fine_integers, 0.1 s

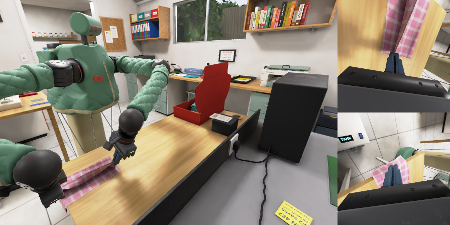R 503 -654 38, -51 20 -83, -78 30 55, 2. L 600 -458 43, -42 -10 -90, -87 34 37, 2. Base. Camera 1003 -838 468, -36 85 -39, 92 38 -2
50279,-65416,3847,15446,-22579,-6805,203,60004,-45764,4265,15815,-22068,-2311,175,0,0,0

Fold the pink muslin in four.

51018,-65678,3108,15162,-22200,-7302,313,60832,-46047,3164,15772,-21776,-2492,289,3,1,2
